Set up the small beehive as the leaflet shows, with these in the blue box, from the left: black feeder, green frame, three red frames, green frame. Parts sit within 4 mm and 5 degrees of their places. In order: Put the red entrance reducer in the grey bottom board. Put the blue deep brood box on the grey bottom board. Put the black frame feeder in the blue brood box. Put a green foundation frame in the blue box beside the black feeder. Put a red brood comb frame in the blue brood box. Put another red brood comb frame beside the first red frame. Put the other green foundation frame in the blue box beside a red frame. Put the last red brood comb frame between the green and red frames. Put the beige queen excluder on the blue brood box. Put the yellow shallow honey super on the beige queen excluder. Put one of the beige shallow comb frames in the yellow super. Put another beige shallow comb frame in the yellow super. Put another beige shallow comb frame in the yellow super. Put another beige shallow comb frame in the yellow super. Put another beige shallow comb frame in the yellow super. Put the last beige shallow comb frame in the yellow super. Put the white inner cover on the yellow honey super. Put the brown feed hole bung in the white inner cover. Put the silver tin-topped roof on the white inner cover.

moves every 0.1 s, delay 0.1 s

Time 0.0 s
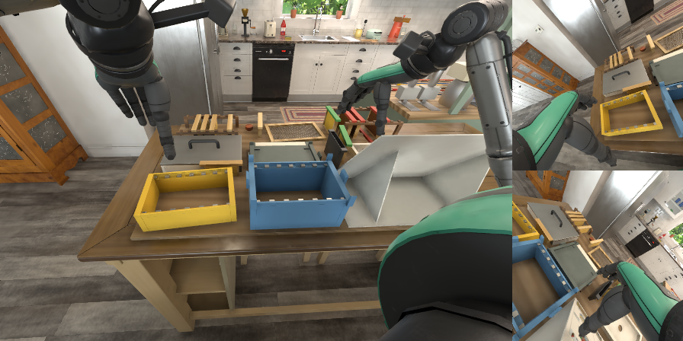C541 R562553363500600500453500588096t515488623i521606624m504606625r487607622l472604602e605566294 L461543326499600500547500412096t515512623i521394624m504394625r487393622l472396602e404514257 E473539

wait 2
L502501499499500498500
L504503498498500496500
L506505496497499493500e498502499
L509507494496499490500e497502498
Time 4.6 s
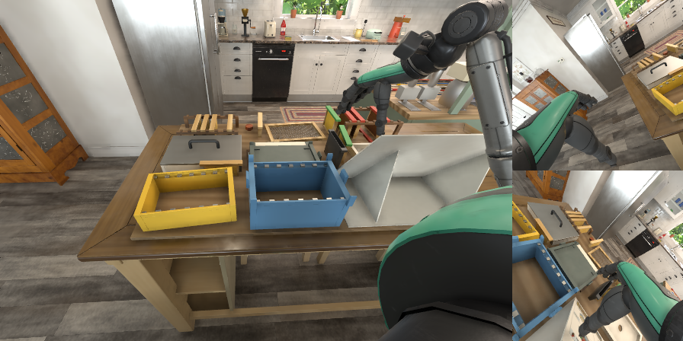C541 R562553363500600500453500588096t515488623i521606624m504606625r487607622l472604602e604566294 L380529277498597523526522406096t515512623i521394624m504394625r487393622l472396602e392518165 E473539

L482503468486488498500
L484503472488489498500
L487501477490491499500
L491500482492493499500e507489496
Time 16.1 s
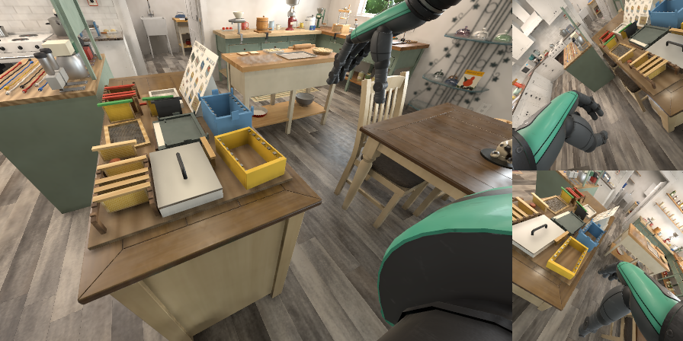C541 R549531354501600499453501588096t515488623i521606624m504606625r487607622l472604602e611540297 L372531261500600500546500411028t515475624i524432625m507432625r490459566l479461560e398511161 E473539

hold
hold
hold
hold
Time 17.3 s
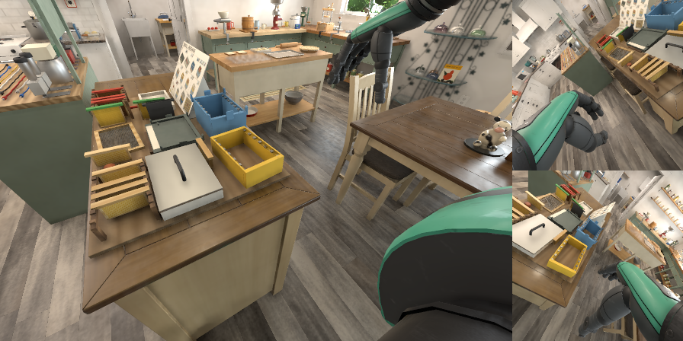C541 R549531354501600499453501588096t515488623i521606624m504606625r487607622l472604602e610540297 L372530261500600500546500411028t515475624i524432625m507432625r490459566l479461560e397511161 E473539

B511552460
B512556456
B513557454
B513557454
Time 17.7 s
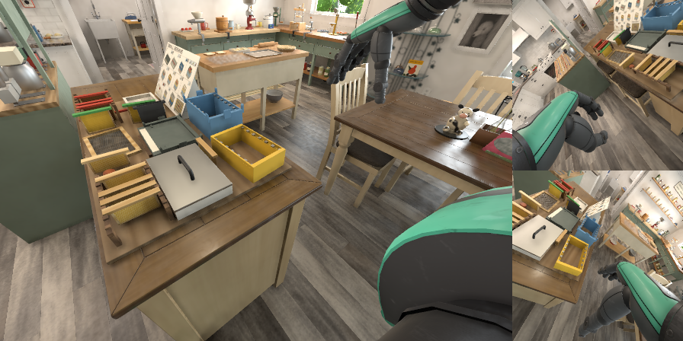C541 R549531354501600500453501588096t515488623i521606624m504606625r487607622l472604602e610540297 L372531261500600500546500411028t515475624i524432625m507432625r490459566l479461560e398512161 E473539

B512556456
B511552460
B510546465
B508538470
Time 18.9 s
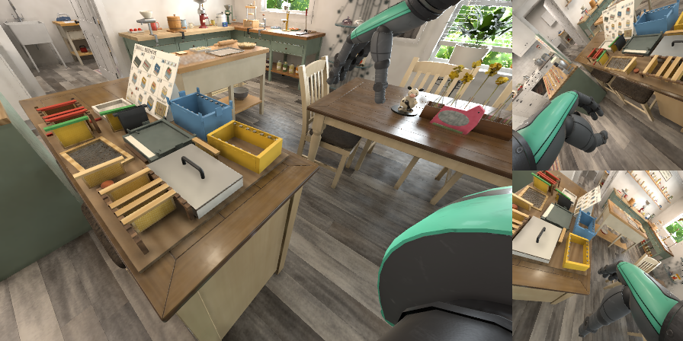C541 R549531354501600499453501588096t515488623i521606624m504606625r487607622l472604602e610540297 L372530261500600500546500411028t515475624i524432625m507432625r490459566l479461560e397511161 E473539

B501504497
B501505496
B501506495
B501507494
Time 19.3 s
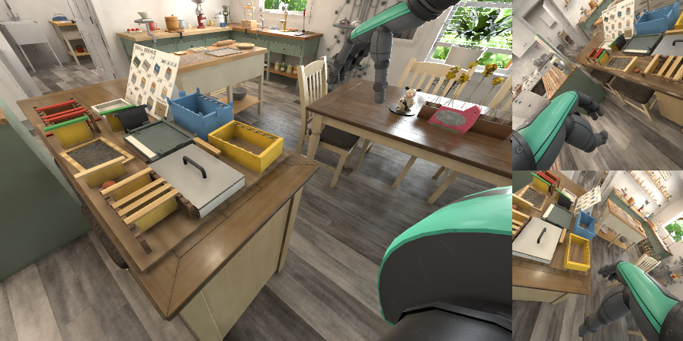C541 R549531354501600499453501588096t515488623i521606624m504606625r487607622l472604602e610540297 L372531261500600500546500411028t515475624i524432625m507432625r490459566l479461560e398511161 E473539

B501508494
B502508494
B502509493
B502510493
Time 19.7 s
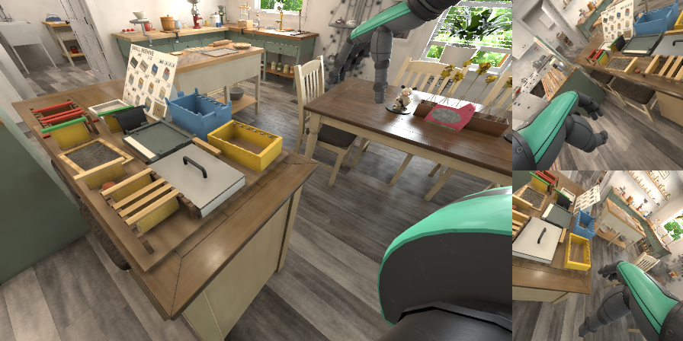C541 R549531354501600500453501588096t515488623i521606624m504606625r487607622l472604602e611540297 L372531261500600500546500411028t515475624i524432625m507432625r490459566l479461560e398512161 E473539

B502510493
B502510492
B501510492
B502510492
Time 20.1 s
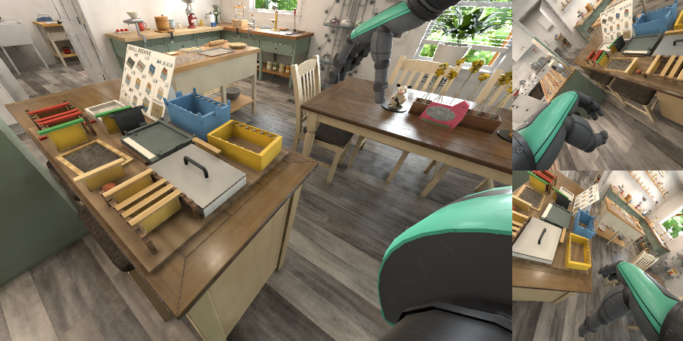C541 R549531354501600499453501588096t515488623i521606624m504606625r487607622l472604602e611540297 L372531261500600500546500411028t515475624i524432625m507432625r490459566l479461560e398511161 E473539

B502511492
B502511491
B502510491
B502510492
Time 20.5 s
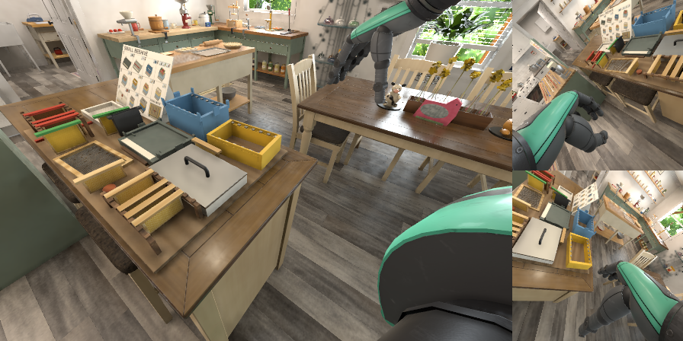C541 R549531354501600500453501588096t515488623i521606624m504606625r487607622l472604602e611540297 L372531261500600500546500411028t515475624i524432625m507432625r490459566l479461560e398512161 E473539

B502510493
B502510492
B502510492
B501509493
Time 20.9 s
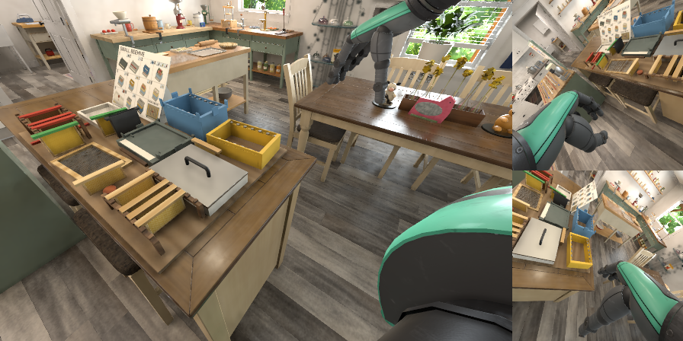C541 R549531354501600500453501588096t515488623i521606624m504606625r487607622l472604602e611540297 L372531261500600500546500411028t515475624i524432625m507432625r490459566l479461560e398512161 E473539

B501508494
B501508494
B502507494
B501506495
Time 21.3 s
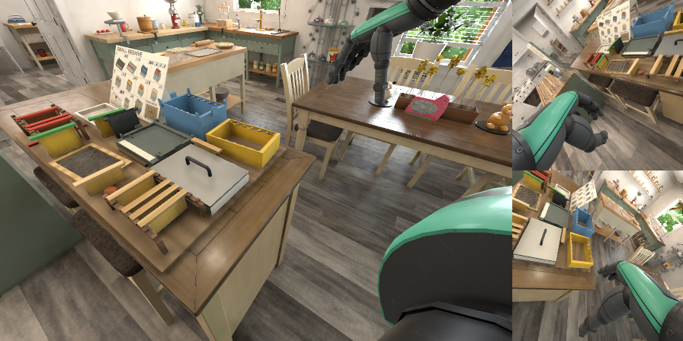C541 R549531354501600500453501588096t515488623i521606624m504606625r487607622l472604602e611540297 L372531261500600500546500411028t515475624i524432625m507432625r490459566l479461560e398512161 E473539

B501506496
B501505496
B501504497
B500503498
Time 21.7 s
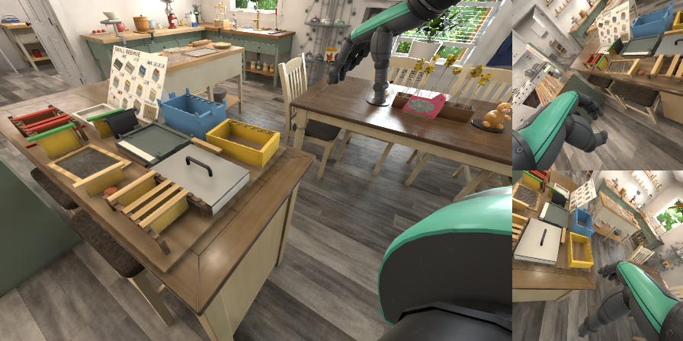C541 R549531354501600500453501588096t515488623i521606624m504606625r487607622l472604602e611540297 L372531261500600500546500411028t515475624i524432625m507432625r490459566l479461560e398512161 E473539

B500503498
hold
hold
hold
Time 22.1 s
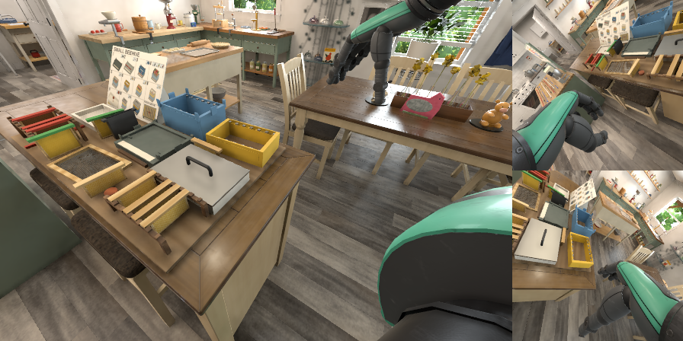C541 R549531354501600500453501588096t515488623i521606624m504606625r487607622l472604602e611540297 L372531261500600500546500411028t515475624i524432625m507432625r490459566l479461560e398512161 E473539

hold
hold
hold
hold
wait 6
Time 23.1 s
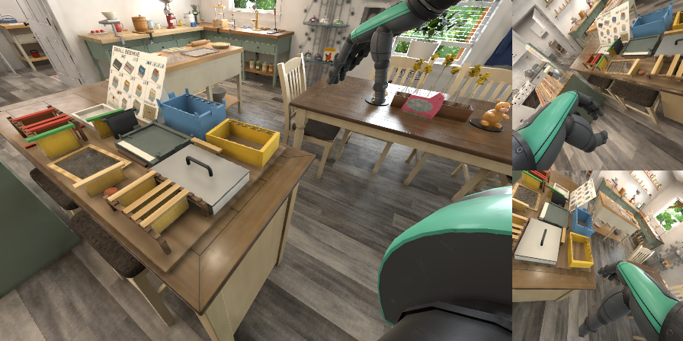C541 R549531354501600500453501588096t515488623i521606624m504606625r487607622l472604602e611540297 L372531261500600500546500411028t515475624i524431625m507432625r490459566l479461560e398512161 E473539

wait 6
Li500499500
Lt500506502i499493502m499506497
Lt500518502i497480502m498518483
Lt500530501i496469500m499523466
Lt500531498i493471497m501519459
Lt500522497i494482496m501506470
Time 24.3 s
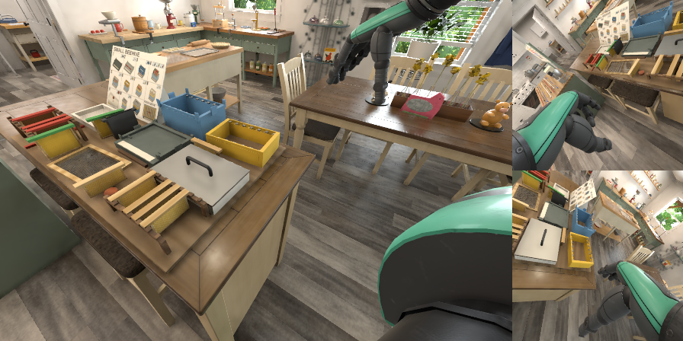C541 R549531354501600500453501588096t515488623i521606624m504606625r487607622l472604602e611540297 L372531261500600500546500411058t515502626i520402626m505455593r490459566l479461560e398512161 E473539

Lm501502486
Lm500501494
Lm500500495
hold
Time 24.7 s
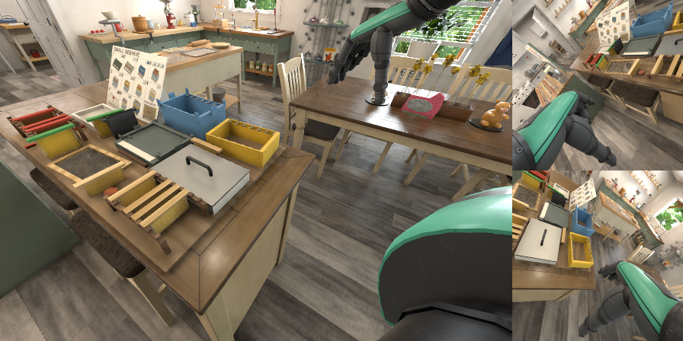C541 R549531354501600500453501588096t515488623i521606624m504606625r487607622l472604602e611540297 L372531261500600500546500411071t515512623i516394624m506457577r490459566l479461560e398512161 E473539

B499504498
B498510495
B496516492
B495522490
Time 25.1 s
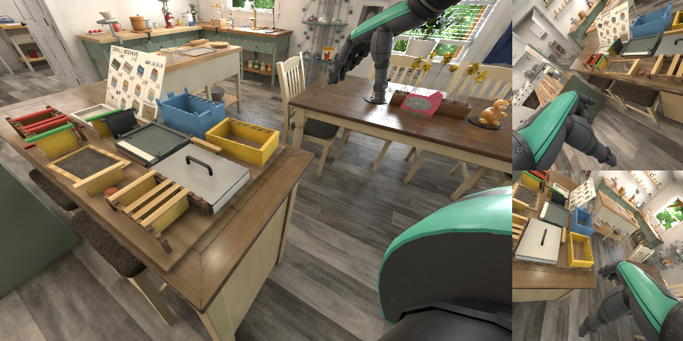C541 R549532354501600499453501588096t515488623i521606624m504606625r487607622l472604602e610540296 L372530261500600500546500411072t515512623i516394624m506456574r490459566l479461560e397511160 E473539

B494528488
B493532485
B492536482
B491541480
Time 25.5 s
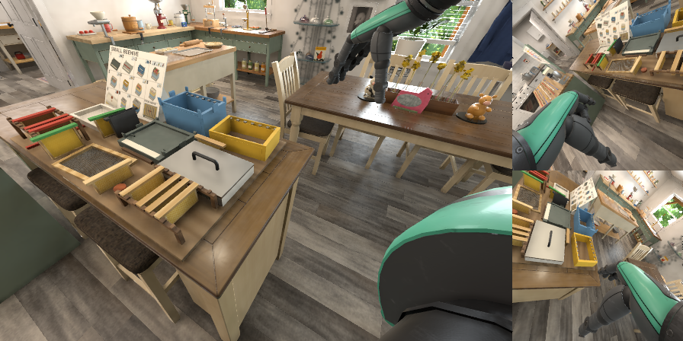C541 R549531354501600499453501588096t515488623i521606624m504606625r487607622l472604602e610540297 L372531261500600500546500411072t515512623i516394624m506456574r490459566l479461560e398511161 E473539

B490545479
B490547478
B490548477
B489549477
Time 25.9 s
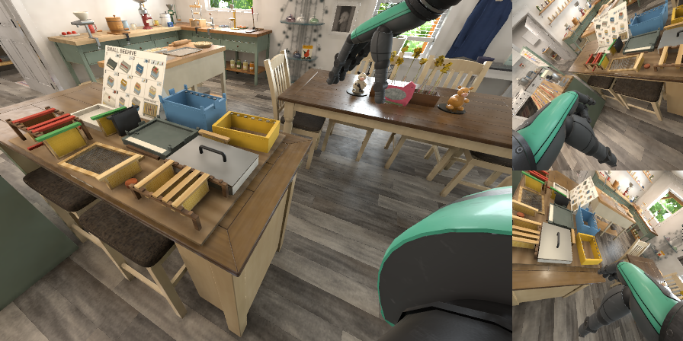C541 R549531354501600500453501588096t515488623i521606624m504606625r487607622l472604602e611540297 L372531261500600500546500411072t515512623i516394624m506456574r490459566l479461560e398512161 E473539

B489550477
B490549477
B490548477
B490546478
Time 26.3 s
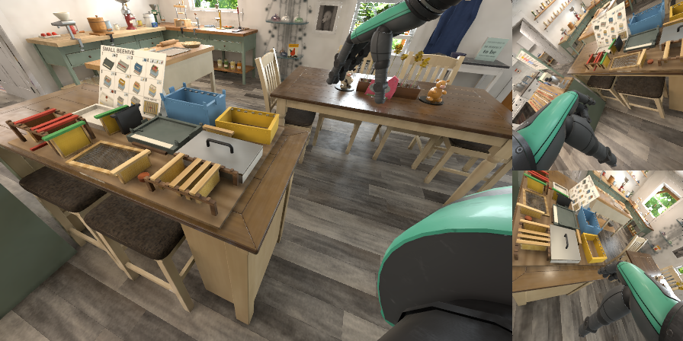C541 R549531354501600500453501588096t515488623i521606624m504606625r487607622l472604602e611540297 L372531261500600500546500411072t515512623i516394624m506456574r490459566l479461560e398512161 E473539

B491543480
B492538482
B492534484
B493530486
